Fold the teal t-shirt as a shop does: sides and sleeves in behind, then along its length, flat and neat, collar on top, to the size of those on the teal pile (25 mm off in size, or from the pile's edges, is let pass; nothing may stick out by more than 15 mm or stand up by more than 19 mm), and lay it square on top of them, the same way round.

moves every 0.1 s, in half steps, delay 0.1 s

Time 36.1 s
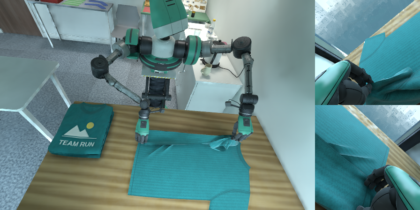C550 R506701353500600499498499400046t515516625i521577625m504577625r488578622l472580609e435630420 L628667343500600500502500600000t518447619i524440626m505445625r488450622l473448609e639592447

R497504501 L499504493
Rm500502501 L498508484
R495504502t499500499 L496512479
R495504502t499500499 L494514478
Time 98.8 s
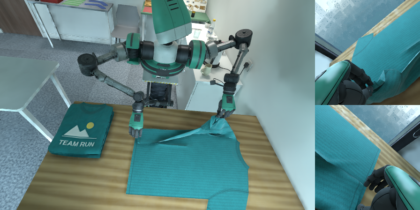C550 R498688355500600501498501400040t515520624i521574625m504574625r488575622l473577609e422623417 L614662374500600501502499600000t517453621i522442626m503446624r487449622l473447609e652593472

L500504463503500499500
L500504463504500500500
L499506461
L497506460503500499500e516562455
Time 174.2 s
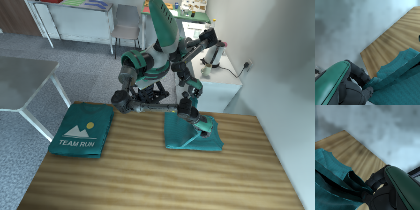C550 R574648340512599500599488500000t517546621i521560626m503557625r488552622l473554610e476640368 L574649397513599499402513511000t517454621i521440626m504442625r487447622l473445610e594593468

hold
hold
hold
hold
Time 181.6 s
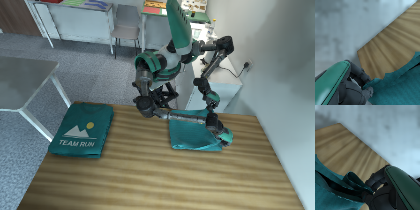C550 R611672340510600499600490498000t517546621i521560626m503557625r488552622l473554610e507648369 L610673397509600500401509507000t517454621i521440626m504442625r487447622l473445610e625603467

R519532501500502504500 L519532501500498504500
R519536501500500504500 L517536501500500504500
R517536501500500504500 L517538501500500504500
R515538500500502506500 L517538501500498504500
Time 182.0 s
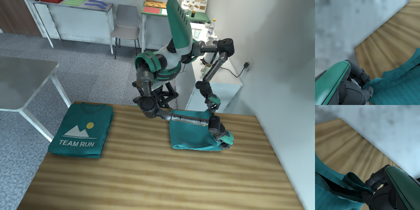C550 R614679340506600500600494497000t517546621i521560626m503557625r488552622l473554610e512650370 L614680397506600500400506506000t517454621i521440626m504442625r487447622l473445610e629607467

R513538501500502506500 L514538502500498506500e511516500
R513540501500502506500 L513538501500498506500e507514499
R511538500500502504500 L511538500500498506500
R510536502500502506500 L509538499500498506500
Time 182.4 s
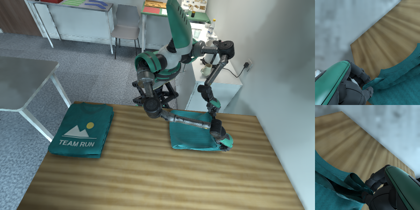C550 R617687340502600500600498496000t517546621i521560626m503557625r488552622l473554610e516652371 L616688397502600500400502505000t517454621i521440626m504442625r487447622l473445610e630611467

R509530499 L509532499
R508530501500500504500 L506530502500500504500e515526500
R504526502500502504500e511500505 L504526502500500504500e516532502
R502522501 L504522502500498504500e516532502
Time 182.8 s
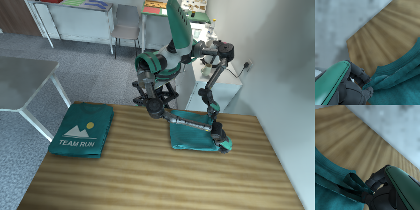C550 R619694340498600501600502495000t517546621i521560626m503557625r488552622l473554610e519654372 L618695397498600500400498504000t517454621i521440626m504442625r487447622l473445610e633616467

R503508499499500502500 L503510499
R499508502
hold
Ri499481493
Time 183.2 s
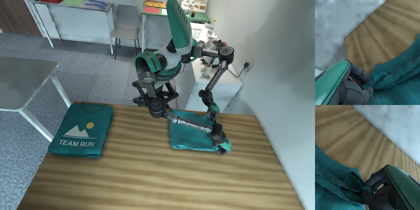C550 R619696340497600500600503495000t517546621i521560626m503557625r488552622l473554610e520653372 L618697397497600500400497504000t517454621i521440626m504442625r487447622l473445610e634618467

hold
hold
Ri498480492m501491496
Rr500499500
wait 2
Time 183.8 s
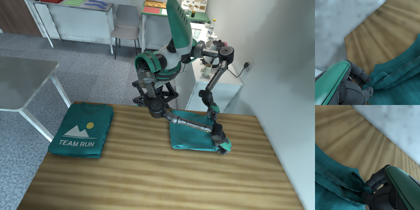C550 R619696340497600500600503495000t517545621i519560626m504557625r488551622l473554610e520653372 L618697397497600500400497504000t517454621i521440626m504442625r487447622l473445610e634618467

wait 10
R504498500t501517492i501482493r500501500 L504500502t501483492i499517494m501507497
R509498499t500505498i501490496m501497498r500505500l500504500 L508500501t500495498i499510497m500503499r500497500l499496500
R511500500t499493503i501497499m500502500r500508500l499507500 L511500500t499508502i499502499m500499500r500494500l500494500
R511500500t498489503i500500499m500503500r500508500l500505499 L511500500t498511503i499500499m500498500r500493500
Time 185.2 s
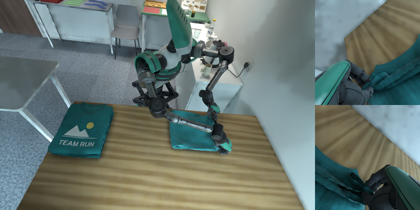C550 R620696340497600501600503495000t517544622i521560626m504558625r488555621l472557610e521653373 L619697397497600500400497504000t517456622i521441626m504442625r487445622l472442610e635618468

R509498499t497485503i500503499m500505500r500508500l500507500 L510500502t498515503i500497499m500495500r500493500l500493500
R509498499i500502500m500503500r500503500l500504500 L508498501t498512502m500497500r500496500l500496500
R508498501t499492500i500505500m500505500r500505500l500507500 L506498500t499510501i500495500m500495500r500495500l500494500
R508498501t500498500i500502500m500502500r500503500l500504500 L507498499t500503500m500498500l500497500
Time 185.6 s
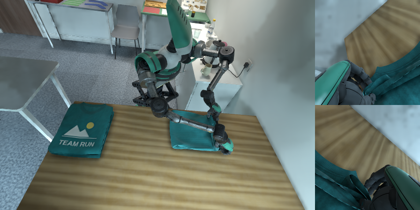C550 R622696340497600501600503495017t515530624i521562625m504562625r488562621l472564609e524653373 L621697397497600500400497504019t514471625i521438625m504438625r487438622l472436610e635618468

Rt500497500i500505500m500504500r500505500l500505500 L506500500t501502500i500496501m500496500r500495500l500495500
R504498502 L506500500
R504496502500502500500t500497500i500504500m500504500r500504500l500504500 L504496500t500502500i500496500m500496500r500496500l500496500
R504492502 L504490500499500502500i500498500m500498500r500498500
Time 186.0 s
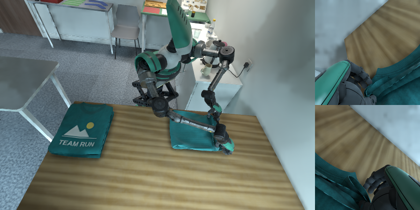C550 R623696340497600501600503494024t515527624i521567625m504566625r488567621l472569609e525652374 L623697397497600500400497504024t515473624i521434626m504434625r487433622l472431610e636618469

R504484502499502502500t500497500i500503500m500504500r500503500l500504500 L503484499t500503500i500497500m500497500r500497500l500497500
R504478502499502502500 L503480499
R504472502t500496500i500503500m500503500r500503500l500503500 L504474500t500503500i500497500m500497500r500497500l500497500
R502468501500504500500m500502500r500503500l500502500 L504470502i500498500
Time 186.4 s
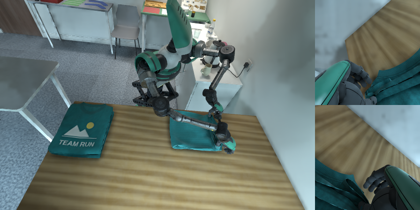C550 R624692340496600500600504493031t515524624i521570625m504570625r488570621l472572609e526650374 L623693397496600500400496504030t515476624i521430626m504431625r487430622l472428610e636617470

R502464501t500497500i500503500m500502500r500503500l500502500 L502466501501500503500t500503500i500497500m500497500r500497500l500497500
R502466501499502502500 L500466500
R501478503 L500478500
R499490502 Le499492502
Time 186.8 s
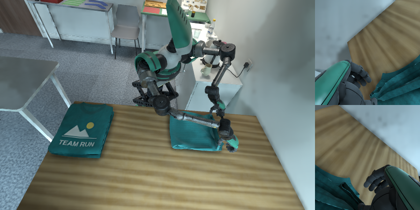C550 R624686340495600500600505491036t515522624i521572625m504572625r488573622l472574609e527648374 L623687397495600500400495504036t515478624i521428626m504428625r487427622l472425610e637615472

hold
hold
L500500500
hold
hold
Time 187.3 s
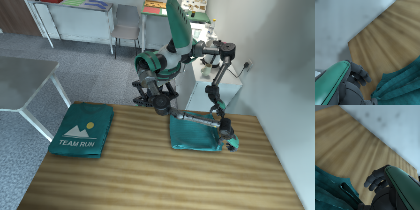C550 R624686340495600500600505491036t515522624i521573625m504572625r488573622l472574609e526648374 L624687397495600500400495504036t515478624i521428626m504428625r487427622l472425610e636614472

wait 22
R504500500501502498500 L504500500499500497500
R509502499500502496500t500499500m500501500l500501500 L508502501t500501500
R513504501500504496500 L513504501500500496500
R513504501500504494500i500501500r500501500l500502500 L515504500500500496500i500499500m500499500l500499500
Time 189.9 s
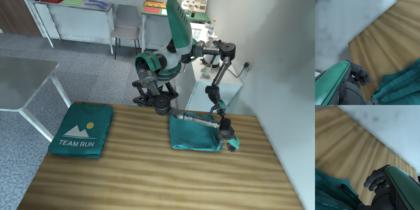C550 R626686340497600500599503490037t514521624i521573625m504573625r488573622l472575609e527648374 L625688397497600500400497504036t515479624i521428626m504428625r487427622l472425610e637614472

R515502500499504493500 L515502500500500496500
R515500500499504493500t501499500m500501500 L515500500500500496500t500501500m500499500r500499500
R516498502499504493500 L515498500500500494500
R517496501499504493500r500501500 L517496501500500494500i500499500m500499500l500499500
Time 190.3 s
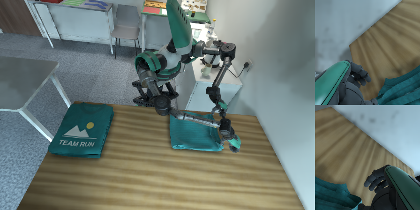C550 R629686340502600500599498487038t515520624i521573625m504574625r488574622l472576609e527649374 L629688396500600500400500504038t515480624i521427626m504427625r487426622l472424610e637614472

R517494501499502493500t500499500 L514494502500500496500
R515492500499502493500i500501500 L514492502499500497500t500501500
R513492501500504496500 L513490501499500497500
R511492500 L511490500500500496500
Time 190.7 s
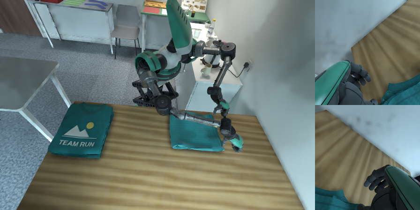C550 R632685340506600499599494485040t515520624i521574625m504574625r488575622l472576609e529649375 L632687397502600500400502504039t515480624i521426626m504426625r487426622l472423610e637614473

R506494500499502497500 Lr501499500
hold
hold
hold
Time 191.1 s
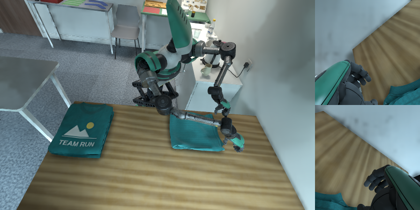C550 R633685340507600499598493484040t515520624i521574625m504574625r488575622l472576609e529649375 L633686397504600500400504504040t515480624i521426626m504426625r488425622l472423610e637614473

hold
R497500501 L497500501
R490500503 L493500501500502500500 B503499503
R480498502500502500500 L484498502500504500500 B506498507
R471500501502504501500 L480498502500504500500 B509497511
R465502501502506501500 L476502501500504500500e493492497 B511496513
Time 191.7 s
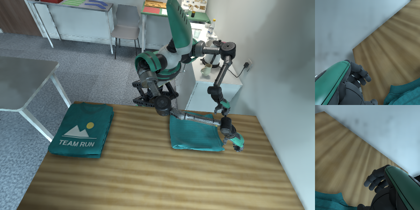C550 R633684340507600499598492484040t515520624i521574625m504574625r488575622l472576609e527650371 L632686397504600500400504504040t515480624i521426626m504426625r488425622l472423610e638613473

R461500506500506500500e449500481 L472500504500506500500e493490497 B513495514
R459500505500506500500 L470500505502506501500 B513495515
R462494504500506500500 L472494504499506502500 B513495514
R465502507 L475502507 B511496512
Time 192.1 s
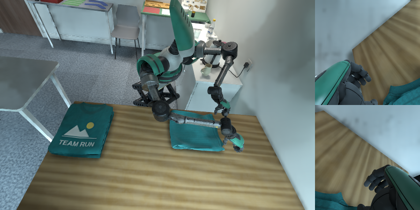C550 R633684340507600499598492484040t515520624i521574625m504574625r488575622l472576609e525650363 L632686396504600500400504504040t515480624i521426626m504426625r488425622l472423610e640612471

R475498503500504500500 L483500504500504500500 B508497509
R487500501 L488500502 B504498506
hold
R497496503
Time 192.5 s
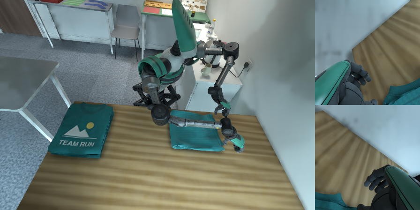C550 R634685340507600499598493484040t515520624i521574625m504574625r488575622l472576609e524651359 L633686396504600500400504504040t515480624i521426626m504426625r488425622l472423610e640612471

hold
hold
hold
R498500499501500503500 L494500500499500502500
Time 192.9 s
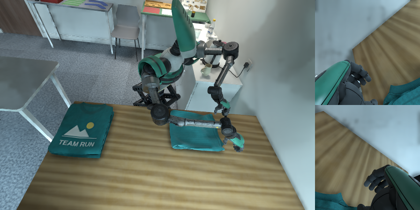C550 R633685340507600499598493484040t515520624i521574625m504574625r488575622l472576609e524651359 L632686397504600500400504504040t515480624i521426626m504426625r488425622l472423610e640612471

R494498500500500504500i500499500 L487498499500500504500
R491500501501498509500 L483500499501500507500
R491502501501498509500 L483500499501498509500
R494504500502498512500 L484502498501498509500
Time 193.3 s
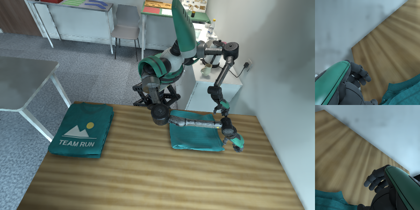C550 R632685340503600500599497485039t515520624i521574625m504574625r488575622l472576609e525650359 L630686396500600500400500504040t515480624i521426626m504426625r488425622l472423610e640612470

R494504498502498512500t500501500r500499500 L486502498501498509500
R494504500502498512500 L486504498500500511500
R494506500502498512500 L487504499500500511500
R496508500501498513500 L489506500500498511500
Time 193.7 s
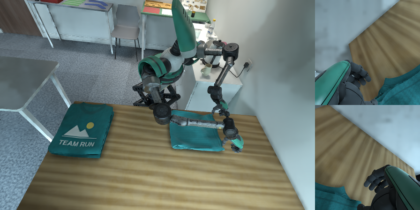C550 R630686340495600501599505486039t515520624i521573625m504574625r488574622l472576609e528649360 L627687396493600500400493503040t515480624i521426626m504426625r488425622l472423610e641614470

R498512499501498513500 L494506500500498511500
R498514499502498512500 L498510499500498511500
R500514500501498509500 L501514498501500509500
R500516500501498509500 L502520501500500506500
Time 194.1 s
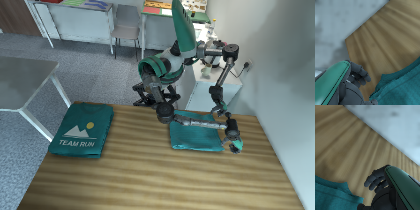C550 R630689340487599502598514488039t515520624i521573625m504574625r488574622l472576609e532648361 L625689396486599501401486502040t515480624i521426626m504426625r488425622l472423610e642616471

R503520499501498507500 L504524502500500506500
R504522500500498504500 L504526500500500506500
R503524499500498504500 L505526498500500504500
R502522501500498504500 L505524498500500504500
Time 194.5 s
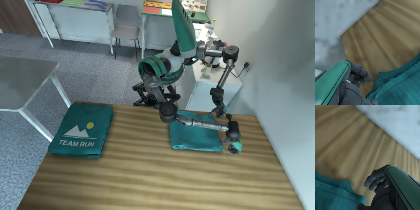C550 R630693339482598502598518489039t515520624i521573625m504574625r488574622l472576609e535649363 L626694396481598501402481502040t515480624i521426626m504426625r488425622l472423610e643619471

R502520501500500504500 L506522500e501506498
R503518499500500504500 L508518501498500504500
R504516502 L506516500498500504500
R504514502499500502500 L506514500
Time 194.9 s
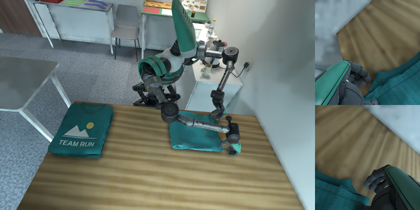C550 R631697339479598503597521490039t515520624i521573625m504574625r488574622l472576609e537650364 L627698395479598500402479502040t515480624i521426626m504426625r488425622l472423610e644621471

R502512501499500502500 L506512500
R503506499
hold
L500500500
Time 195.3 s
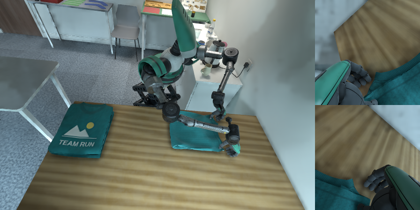C550 R631699339478597502597522490039t515520624i521573625m504574625r488574622l472576609e538651365 L628700395478598500402478502040t515481624i521426626m504426625r488425622l472423610e645622471

R499498502
Lt501500500
hold
hold
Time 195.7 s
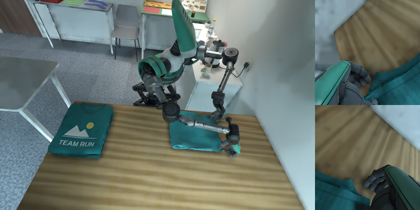C550 R631699339478598502597522490039t515520624i521573625m504574625r488574622l472576609e538651365 L628700395478598500402478502040t515481624i521426626m504426625r488425622l472423610e644622471

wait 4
R500502500 L500502500t500499500
R498504499
R497506501 L497504501
R497504501 L497504501
R499504502
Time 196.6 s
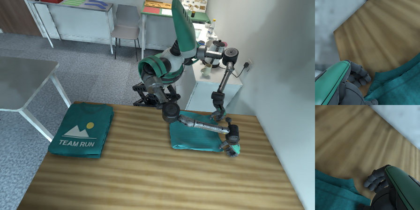C550 R631700339478598502597522490038t515520624i521573625m504574625r488574622l472576609e538651364 L628701395478598500402478502040t515481624i521426626m504426625r488425622l472423610e644622471

R498506499 L500502500
hold
L500504500501500503500
Rt500499500
Ri500501501 Lt499500500
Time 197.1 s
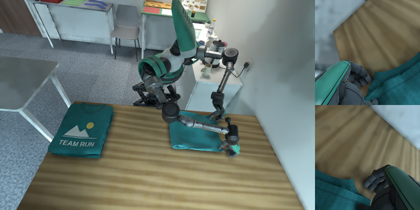C550 R631700339479598502597522490038t515520624i521573625m504574625r488574622l472576609e538651364 L628701395477597500403477502040t515481624i521426625m504426625r488425622l472423610e645623471

hold
Li500499500
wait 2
R497506501500500504500t500501500i500499500r500497500l501497500 L498504499t500498500i500501500r500504500l500503500
R496508500500502506500t501509499i500495499m500498499r500494500l501493500 L496504500501502503500t501490498i500505499m500503499r500506500l500506500
R496508500501502507500t501518497i500490498m500495499 Lt502481496i500510499m500505499
